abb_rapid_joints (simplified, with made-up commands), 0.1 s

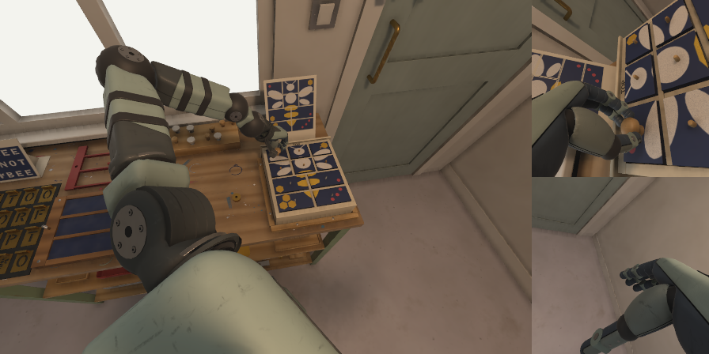R joints 153 -12 -60 123 -57 -9 -17, 428 -357 359, 0 0 -100, 100 0 0, 81, tips 13 -10 103, 18 89 104, 3 90 105, -11 90 102. L joints 126 72 22 111 23 19 -64, 464 378 102, -1 -1 -100, -100 0 1, 15, tips 13 -24 104, 21 -52 105, 6 -53 104, -8 -36 47. Torso joints 797. Base. Head 47 58. Camera 99 50 716, 36 38 -85, 73 -69 0
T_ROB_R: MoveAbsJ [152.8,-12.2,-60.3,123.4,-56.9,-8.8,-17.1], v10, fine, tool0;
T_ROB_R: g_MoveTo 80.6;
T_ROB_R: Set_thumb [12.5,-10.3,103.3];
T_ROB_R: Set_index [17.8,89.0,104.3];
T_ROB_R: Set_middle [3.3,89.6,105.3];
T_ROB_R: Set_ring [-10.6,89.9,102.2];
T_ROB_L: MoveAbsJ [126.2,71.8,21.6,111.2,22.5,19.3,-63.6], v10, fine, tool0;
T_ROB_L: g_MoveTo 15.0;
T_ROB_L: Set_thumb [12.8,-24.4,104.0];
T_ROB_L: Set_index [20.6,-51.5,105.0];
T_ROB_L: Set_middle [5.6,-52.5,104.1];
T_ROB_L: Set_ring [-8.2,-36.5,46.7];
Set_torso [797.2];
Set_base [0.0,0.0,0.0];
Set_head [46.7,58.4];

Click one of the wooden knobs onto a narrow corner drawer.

T_ROB_R: MoveAbsJ [152.7,-12.2,-60.2,123.1,-56.9,-8.9,-16.8], v20, fine, tool0;
T_ROB_L: MoveAbsJ [124.5,71.1,21.6,110.5,21.1,19.3,-63.6], v80, fine, tool0;
T_ROB_L: g_MoveTo 0.2;
T_ROB_L: Set_thumb [15.0,-43.2,98.0];
T_ROB_L: Set_index [18.4,-41.0,101.3];
T_ROB_L: Set_middle [5.5,-47.0,102.0];
T_ROB_L: Set_ring [-8.2,-36.5,46.6];
Set_head [46.7,58.3];
